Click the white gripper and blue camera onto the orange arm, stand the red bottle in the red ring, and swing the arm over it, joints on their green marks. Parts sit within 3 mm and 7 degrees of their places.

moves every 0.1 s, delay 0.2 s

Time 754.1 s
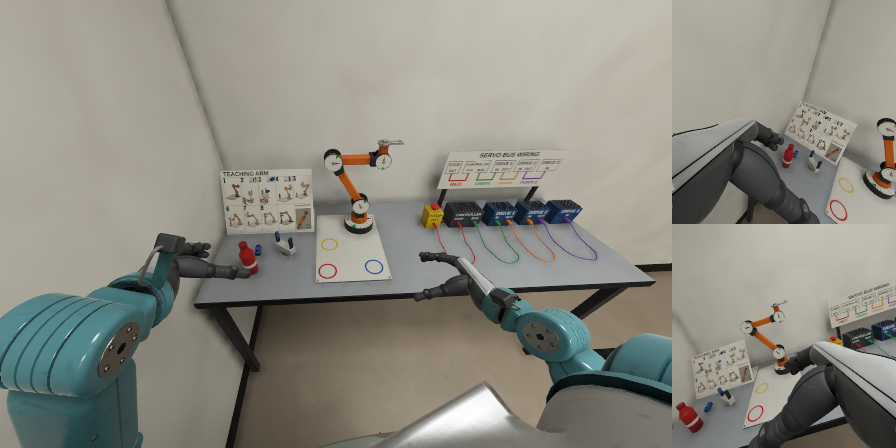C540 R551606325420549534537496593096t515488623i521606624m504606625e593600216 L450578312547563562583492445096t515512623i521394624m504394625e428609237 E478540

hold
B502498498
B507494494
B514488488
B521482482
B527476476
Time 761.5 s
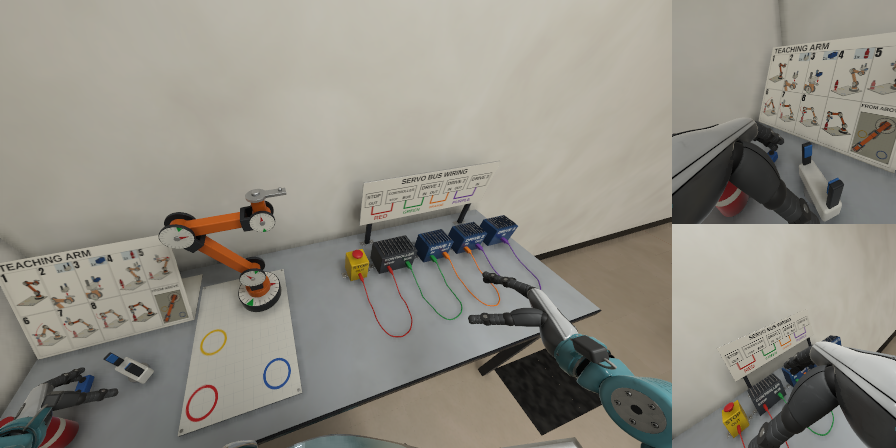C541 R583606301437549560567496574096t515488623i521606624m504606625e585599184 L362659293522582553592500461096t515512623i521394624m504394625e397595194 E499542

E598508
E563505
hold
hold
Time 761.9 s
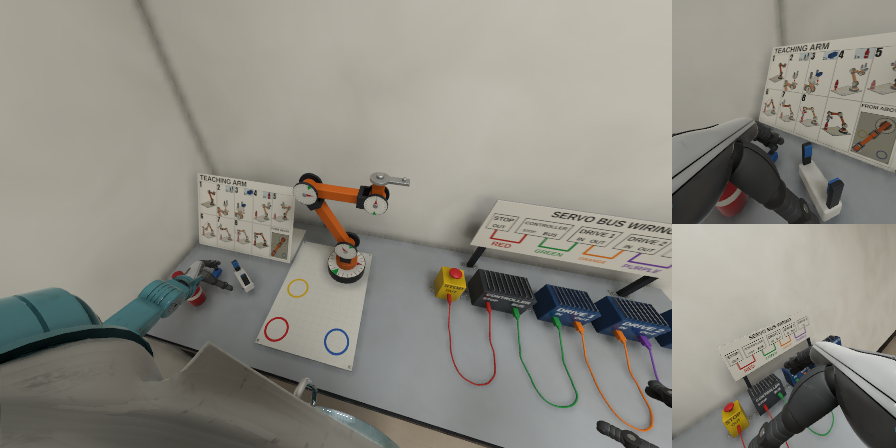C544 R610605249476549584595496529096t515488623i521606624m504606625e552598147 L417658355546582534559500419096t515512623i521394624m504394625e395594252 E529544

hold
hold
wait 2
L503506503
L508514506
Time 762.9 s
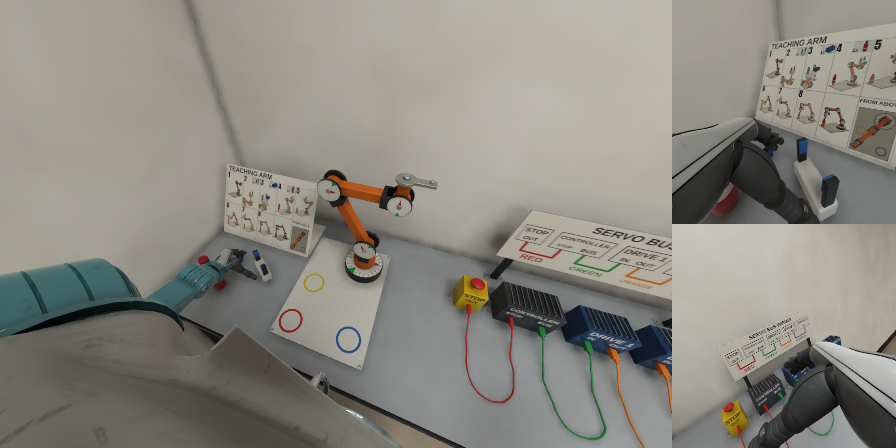C544 R611604244480549585597496525096t515488623i521606624m504606625e549598145 L426665361548582532556500417096t515512623i521394624m504394625e403600261 E532544

L512519507
L509514506
L505508503
L502503501
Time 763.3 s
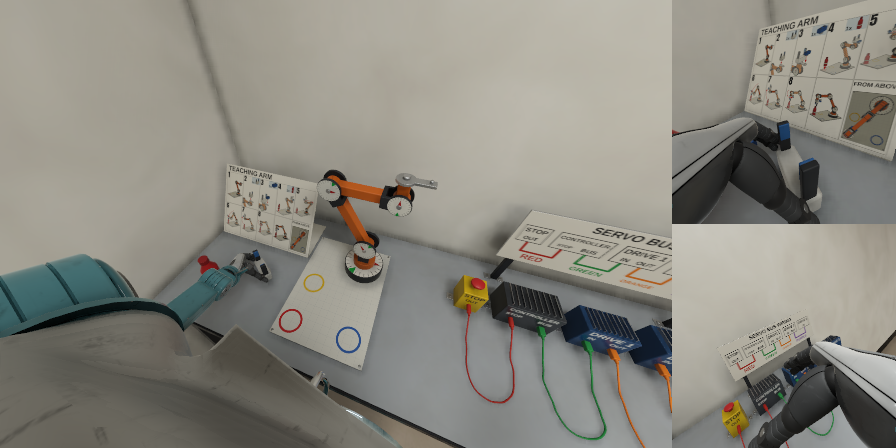C544 R611604244480549585597496525096t515488623i521606624m504606625e549598145 L432674365548582532556500417096t515512623i521394624m504394625e409604264 E532544

hold
Lt500498501m500503500
Lt500492501m500508500
Lt500489501m500512500
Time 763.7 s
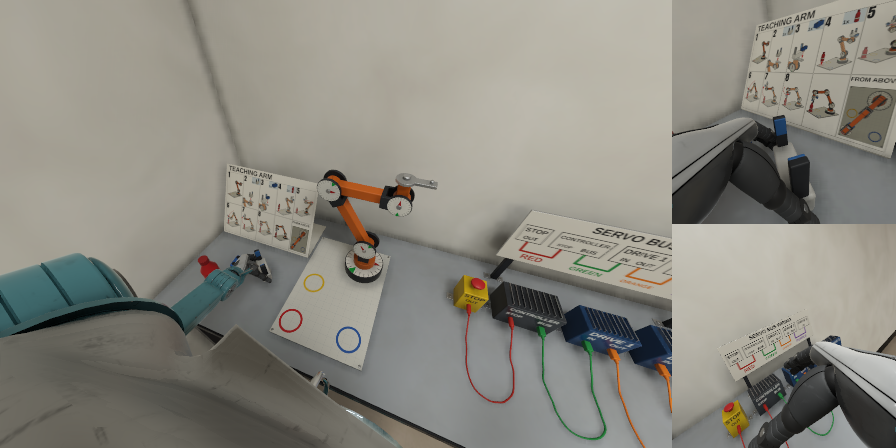C544 R611604244480549585597496525096t515488623i521606624m504606625e549598145 L433676365548582532556500417096t515512623i521394624m504394625e412605266 E532544

Lt500487500m500512500
Lt500497500m500507500
Lt500486502i500510503m500504500
Lt500471501i499521505m500510500
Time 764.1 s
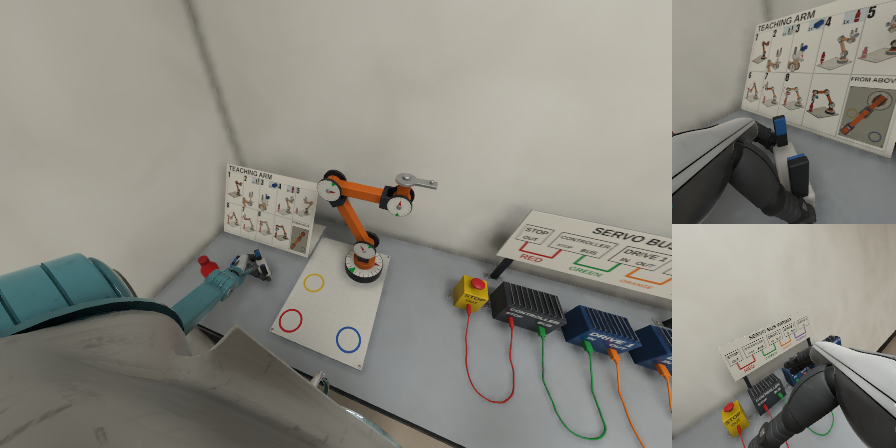C544 R611604244480549585597496525096t515488623i521606624m504606625e549598145 L433676365548582532556500417089t516502624i521394624m504403625e412605266 E532544

Lt502457497i499527504m500515499
Li499524504
Lt502457496m500516499
hold
Li500523503
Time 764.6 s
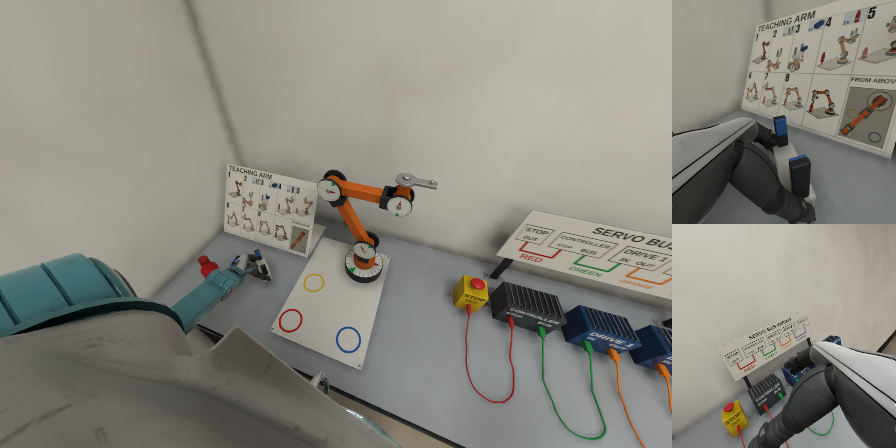C544 R611604244480549585597496525096t515488623i521606624m504606625e549598145 L433676366548582532556500417085t515502625i521401626m504404625e412605266 E532544

hold
L500499500
L500492500
L500482500
L505468501500504500500
L512457500500508500500e471479501
L518451499500511500500e467474506
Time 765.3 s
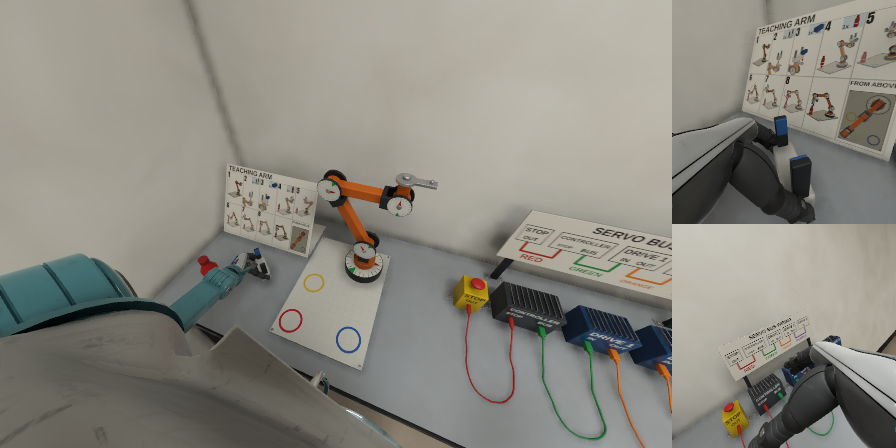C544 R611604244480549585597496525096t515488623i521606624m504606625e549598145 L433672365548582532556500417084t515502625i521402626m504404625e410605264 E532544

L522450498500513500500e468471510
L525450498500514500500t503457496i500519503e471469514
L526451497500513499500e475468516
L526451497500512499500e479470517
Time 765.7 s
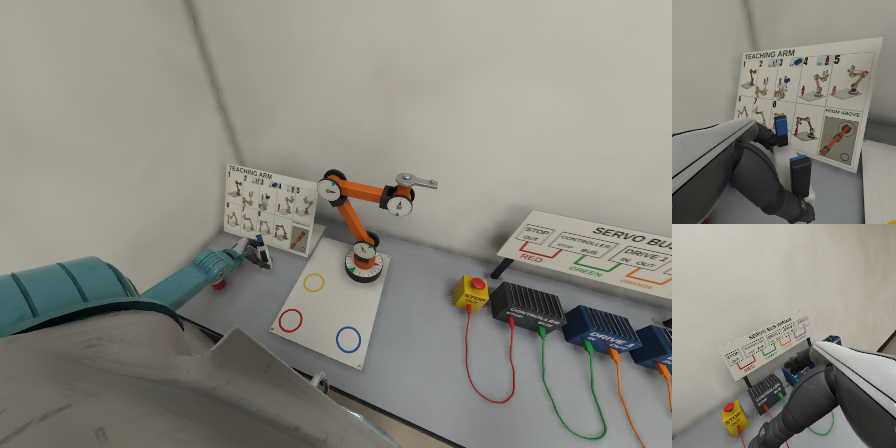C544 R611604244480549585597496525096t515488623i521606624m504606625e549598145 L440653365551582525543500410084t515502625i521402626m504404625e398594266 E532544

L527451496500512500500
L528452495500511500500
L529453495500510499500
L530454495500509499500
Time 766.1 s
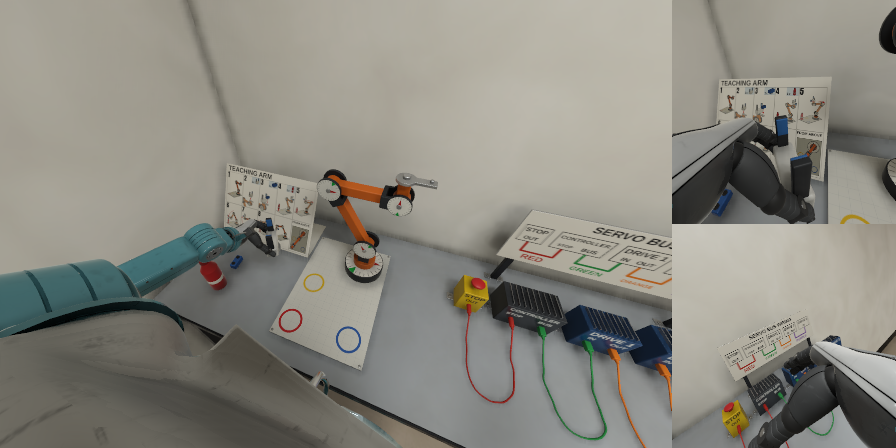C544 R611604244480549585597496525096t515488623i521606624m504606625e549598145 L451632363555582515527500404085t515501625i521400626m504404625e389582273 E532544

L531454494500508500500e497479524
L532455494500507500500e499478527
L533456494500506500500
L535457495500506500500
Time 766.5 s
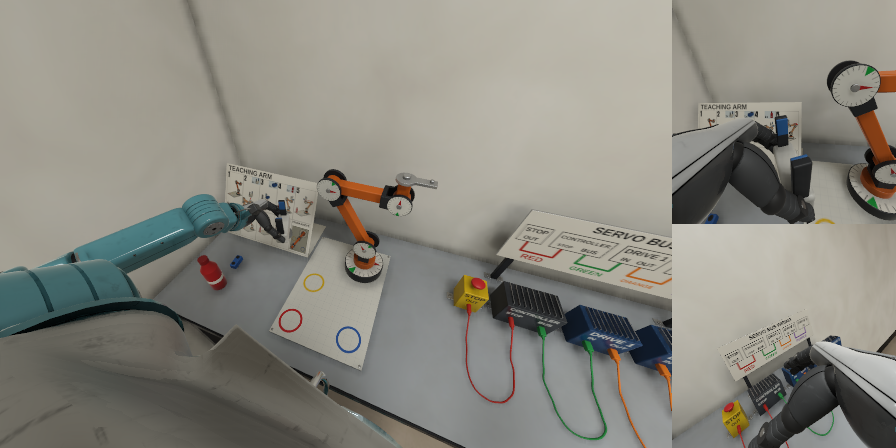C544 R611604244480549585597496525096t515488623i521606624m504606625e549598145 L464612360557582508514500401085t515501625i521400626m504404625e386574281 E532544

L536460495500506500500
L529469497500504499500
L520479499500503499500e506467523
L516484499e504467518
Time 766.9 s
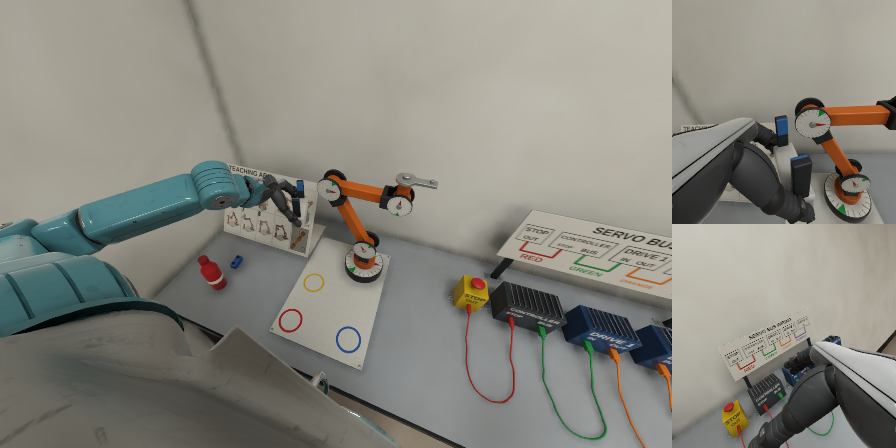C544 R611604244480549585597496525096t515488623i521606624m504606625e549598145 L479595357557582503505500400085t515501625i521400626m504404625e388563295 E532544

L514485499500502500500t504457496i499520503m500516500e506476515
L515484500500502500500e510499513
L523480502500503500500e521537516
L534474503500505499500e537552524
